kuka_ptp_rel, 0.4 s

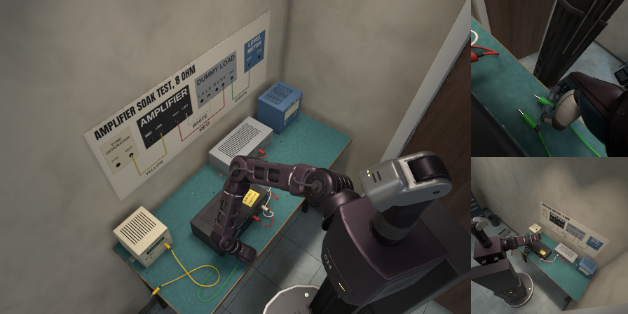R joints 39 55 -97 84 91 -60 -107, 227 -288 16, -9 -27 -96, -72 69 -12, 2, tips 14 27 91, 16 47 91, 5 37 54, -8 34 49, -18 34 44. Torso joints 870. Base. Camera 423 173 1234, -20 -59 -78, -94 34 -2

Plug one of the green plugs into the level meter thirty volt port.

PTP_REL {A1 9.67, A2 3.82, A3 0.11, A4 9.23, A5 2.29, A6 -8.09, A7 5.69}
GRIP(0.0)
SET_ring({ring_x -0.4, ring_y 0.5, ring_z -1.2})
SET_little({little_x -0.3, little_y 1.1, little_z -1.0})
SET_torso({t1 -1.0})
